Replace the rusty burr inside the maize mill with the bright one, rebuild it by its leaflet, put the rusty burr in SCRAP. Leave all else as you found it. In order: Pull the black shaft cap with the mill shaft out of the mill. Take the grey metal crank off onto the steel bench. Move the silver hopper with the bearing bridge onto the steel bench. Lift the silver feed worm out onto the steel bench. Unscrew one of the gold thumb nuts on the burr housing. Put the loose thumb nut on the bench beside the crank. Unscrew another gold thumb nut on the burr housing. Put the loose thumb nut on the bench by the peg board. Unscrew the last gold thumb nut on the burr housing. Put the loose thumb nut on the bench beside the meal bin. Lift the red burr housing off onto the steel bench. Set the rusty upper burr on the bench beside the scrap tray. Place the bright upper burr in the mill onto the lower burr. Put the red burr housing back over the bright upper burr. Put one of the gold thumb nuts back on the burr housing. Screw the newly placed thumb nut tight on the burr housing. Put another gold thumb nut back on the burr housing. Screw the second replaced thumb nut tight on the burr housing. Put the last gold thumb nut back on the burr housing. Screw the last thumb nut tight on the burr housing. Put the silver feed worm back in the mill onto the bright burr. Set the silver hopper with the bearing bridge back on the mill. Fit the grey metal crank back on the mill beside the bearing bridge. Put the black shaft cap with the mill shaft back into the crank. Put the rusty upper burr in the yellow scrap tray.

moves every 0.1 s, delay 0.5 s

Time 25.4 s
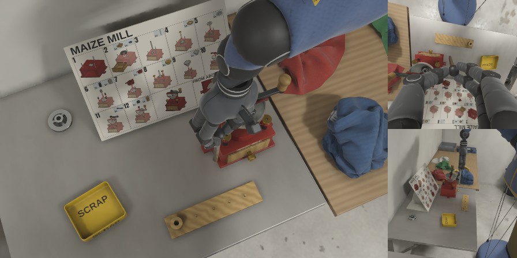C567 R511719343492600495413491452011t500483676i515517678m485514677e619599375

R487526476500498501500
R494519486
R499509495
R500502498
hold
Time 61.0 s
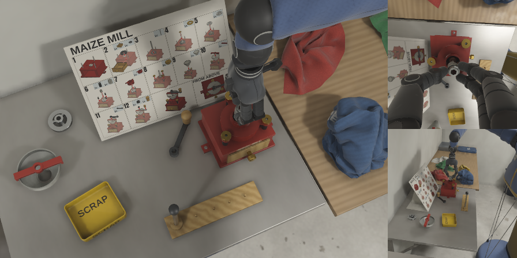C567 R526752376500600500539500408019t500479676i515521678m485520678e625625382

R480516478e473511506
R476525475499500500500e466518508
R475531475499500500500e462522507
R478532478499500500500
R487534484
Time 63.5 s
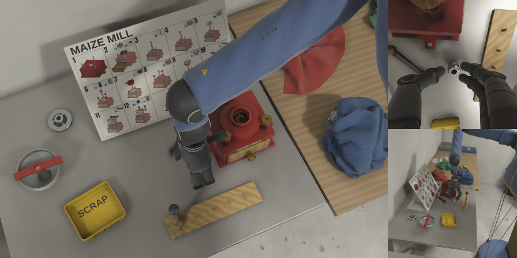C567 R498790349502600497539497408034t500471677i515528678m485527678e580648391

R500459499
R500455498e511470497
R500454500e509468495
R501455502500503499500m500499500e512470495
R505463508500519499500t500503499i500497499m500497499e520480496
R508471515500537498500t500502500i500498500m500497500e525489498
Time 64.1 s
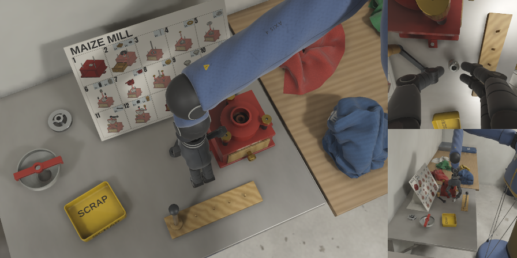C567 R499780349501600497539497408036t500470677i515528678m485529678e582642391

R512478521500547498500t500504499i500497499m500497499e528496498
R512482523501551498500t500508498i500494499m500494499e528500499
R513489524501553498500t500501500i500499500m500498500e526504499
R513495525501554499500t500498501i500501501m500501501e526507499
R514499525501554499500m500503501e526510499
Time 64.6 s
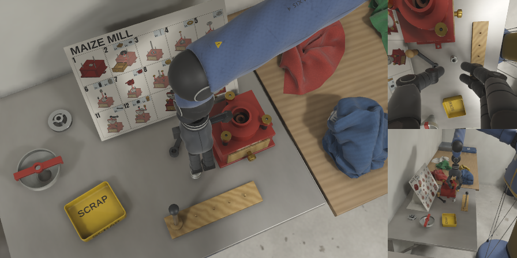C567 R500761352501600498521498402034t500471676i515527678m485527678e588629389

R514498525502555499500e524510499
R514498525501556499500e522510498
R514499525501555499500e522510498
R514499526501556499500e522511498
R514499525501556499500e521511498
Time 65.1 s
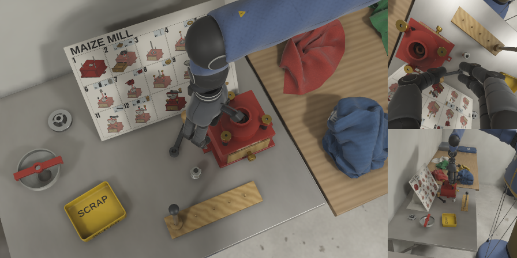C567 R508755366501600497426499433029t500473676i515525678m485525678e605630388

R514499525501555499500e520511498
R513498525501554499500e518505497
R513498524501552500500e513493495
R511498520501546500500e511494496
R507498511501528500500e507499498
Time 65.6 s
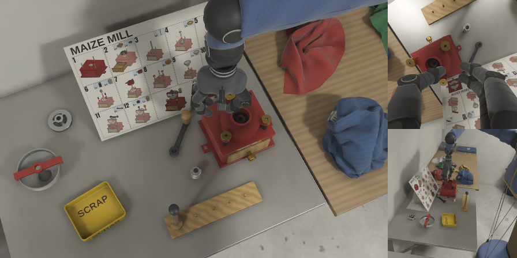C567 R515755380500600498404501528031t500473676i515526678m485526678e616635387

Re504504500
hold
hold
hold
R499498499
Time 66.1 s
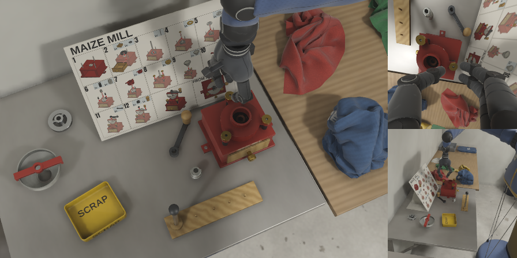C567 R521755392500600499454501589031t500473676i515526678m485526678e622633385

hold
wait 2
R500506498500503500500
R500514497500506500500
R500518497500505500500
R500518498500503500500
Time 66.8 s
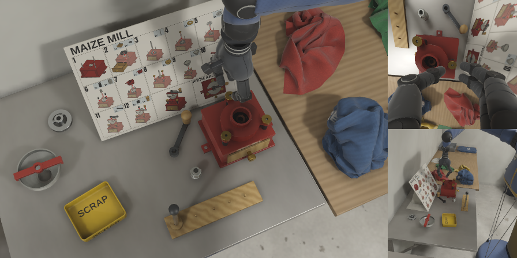C567 R522755392500600500457500590031t500473676i515526678m485526678e623634385

R500516498e496510502
R500513499501501500500e499505501
R500506499e499503500
R500502498e502503500
Rt500496501e502503500
Rt500501501i500496500m500495500
